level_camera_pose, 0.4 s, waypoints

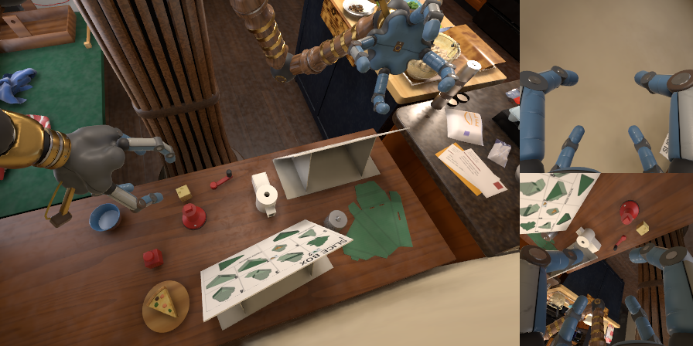R -237 501 261, 38 89 26, -45 -7 89, 105, tips 0 -63 179, 62 0 179, 0 62 179, -62 0 179. L 272 312 373, -25 -19 -95, -97 -4 26, 125, tips 0 73 179, 72 0 179, 0 -72 179, -72 0 179. Base. Camera 927, 3 88 47, 100 -3 0
R441625315538589526455493589105t500500500i500500500m500500500r500500500 L568578343475481405403496526125t500500500i500500500m500500500r500500500 B500500500

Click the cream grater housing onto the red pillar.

R474639326519597517432500573105m500501500r499500500 L568578343475481405404496526125
